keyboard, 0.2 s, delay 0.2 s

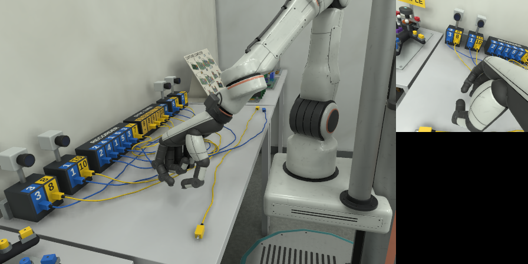R -77 364 585, -15 94 -31, -87 2 49, 7, tips 25 46 154, 25 88 156, 9 61 105, -14 57 93, -30 55 84. Base. Camera 429, -3 36 93, 100 8 0

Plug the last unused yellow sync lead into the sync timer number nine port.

> d20 f16 s21 q5 x1
